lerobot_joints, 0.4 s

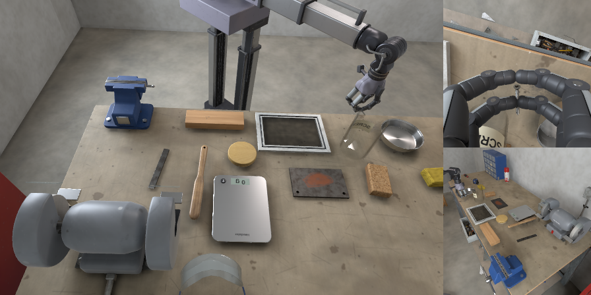R joints -88 168 196 0 -90 -63, 76 844 68, 0 0 -100, -88 48 0, 0, tips 18 -7 130, 18 5 130, -18 7 130, -18 -7 130. Torso joints 827. Camera 1013 1024 796, -45 -42 -78, -72 70 4
{"j1.pos": -88.2, "j2.pos": 168.0, "j3.pos": 196.3, "j4.pos": 0.1, "j5.pos": -90.1, "j6.pos": -63.2, "grip.pos": 0, "thumb_x.pos": 18.4, "thumb_y.pos": -7.3, "thumb_z.pos": 130.0, "index_x.pos": 18.4, "index_y.pos": 5.3, "index_z.pos": 129.8, "middle_x.pos": -18.4, "middle_y.pos": 7.2, "middle_z.pos": 130.5, "ring_x.pos": -18.4, "ring_y.pos": -7.4, "ring_z.pos": 130.4, "t1.pos": 826.9}

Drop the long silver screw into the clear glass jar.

{"j1.pos": -88.2, "j2.pos": 168.1, "j3.pos": 196.3, "j4.pos": 0.1, "j5.pos": -90.1, "j6.pos": -63.2, "grip.pos": 0, "thumb_x.pos": 18.4, "thumb_y.pos": -6.5, "thumb_z.pos": 129.2, "index_x.pos": 18.4, "index_y.pos": 3.2, "index_z.pos": 128.6, "middle_x.pos": -18.4, "middle_y.pos": 4.2, "middle_z.pos": 129.2, "ring_x.pos": -18.4, "ring_y.pos": -4.4, "ring_z.pos": 129.2, "t1.pos": 875.4}
